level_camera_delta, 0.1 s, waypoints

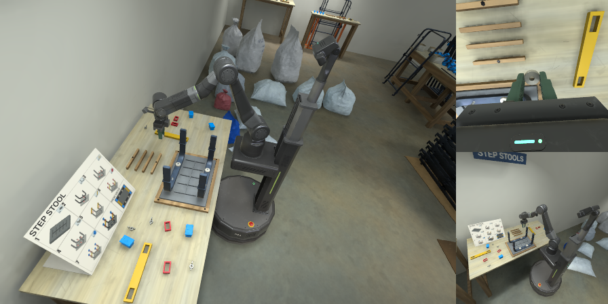R -240 901 1030, 0 100 1, 13 -1 99, 27. Base. Camera 1047, 11 68 72, 99 -16 0

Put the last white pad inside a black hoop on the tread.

R524494446499499500474 B500500500
